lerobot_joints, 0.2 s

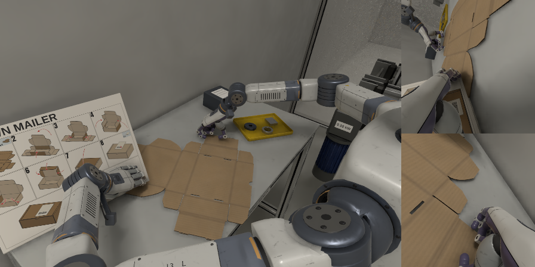R joints 79 37 -93 75 82 -51 4, 651 -177 3, -14 -10 -99, 80 58 -17, 30, tips 16 17 107, 15 80 108, 6 44 74, -10 40 66, -22 39 60. L joints 68 57 -83 83 115 -43 -93, 617 269 11, 46 -2 -89, 3 100 -1, 96, tips 15 36 106, 21 -130 107, 6 -131 108, -7 -133 102, -31 -125 83. Torso joints 690. Base. Camera 41 519 675, 57 -58 -57, -68 -73 7
{"right_j1.pos": 78.5, "right_j2.pos": 36.6, "right_j3.pos": -93.4, "right_j4.pos": 74.5, "right_j5.pos": 82.1, "right_j6.pos": -50.6, "right_j7.pos": 3.6, "right_grip.pos": 32, "right_thumb_x.pos": 15.8, "right_thumb_y.pos": 16.7, "right_thumb_z.pos": 107.0, "right_index_x.pos": 15.5, "right_index_y.pos": 80.3, "right_index_z.pos": 108.1, "right_middle_x.pos": 6.4, "right_middle_y.pos": 43.8, "right_middle_z.pos": 74.3, "right_ring_x.pos": -10.0, "right_ring_y.pos": 40.3, "right_ring_z.pos": 66.2, "right_little_x.pos": -21.5, "right_little_y.pos": 38.9, "right_little_z.pos": 60.0, "left_j1.pos": 67.9, "left_j2.pos": 56.7, "left_j3.pos": -83.1, "left_j4.pos": 82.8, "left_j5.pos": 114.9, "left_j6.pos": -43.1, "left_j7.pos": -93.5, "left_grip.pos": 100, "left_thumb_x.pos": 14.7, "left_thumb_y.pos": 36.4, "left_thumb_z.pos": 106.3, "left_index_x.pos": 20.8, "left_index_y.pos": -129.6, "left_index_z.pos": 107.0, "left_middle_x.pos": 6.0, "left_middle_y.pos": -131.1, "left_middle_z.pos": 107.6, "left_ring_x.pos": -6.6, "left_ring_y.pos": -132.8, "left_ring_z.pos": 102.2, "left_little_x.pos": -30.8, "left_little_y.pos": -125.0, "left_little_z.pos": 83.3, "t1.pos": 689.9, "forward.pos": 0.0, "left.pos": 0.0, "turn_left.pos": 0.0}

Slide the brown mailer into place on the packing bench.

{"right_j1.pos": 78.3, "right_j2.pos": 36.5, "right_j3.pos": -93.5, "right_j4.pos": 74.4, "right_j5.pos": 82.4, "right_j6.pos": -50.8, "right_j7.pos": 3.1, "right_grip.pos": 15, "right_thumb_x.pos": 15.8, "right_thumb_y.pos": 16.0, "right_thumb_z.pos": 107.0, "right_index_x.pos": 16.6, "right_index_y.pos": 68.6, "right_index_z.pos": 105.1, "right_middle_x.pos": 6.4, "right_middle_y.pos": 43.5, "right_middle_z.pos": 74.7, "right_ring_x.pos": -10.1, "right_ring_y.pos": 40.5, "right_ring_z.pos": 66.2, "right_little_x.pos": -21.4, "right_little_y.pos": 38.9, "right_little_z.pos": 60.0, "left_j1.pos": 68.8, "left_j2.pos": 56.1, "left_j3.pos": -84.1, "left_j4.pos": 82.3, "left_j5.pos": 112.9, "left_j6.pos": -41.9, "left_j7.pos": -90.0, "left_grip.pos": 100, "left_thumb_x.pos": 14.8, "left_thumb_y.pos": 36.6, "left_thumb_z.pos": 106.1, "left_index_x.pos": 21.2, "left_index_y.pos": -129.6, "left_index_z.pos": 107.6, "left_middle_x.pos": 1.9, "left_middle_y.pos": -129.6, "left_middle_z.pos": 108.8, "left_ring_x.pos": -20.3, "left_ring_y.pos": -124.2, "left_ring_z.pos": 108.9, "left_little_x.pos": -30.4, "left_little_y.pos": -124.8, "left_little_z.pos": 84.0, "t1.pos": 689.7, "forward.pos": 0.0, "left.pos": 0.0, "turn_left.pos": 0.0}
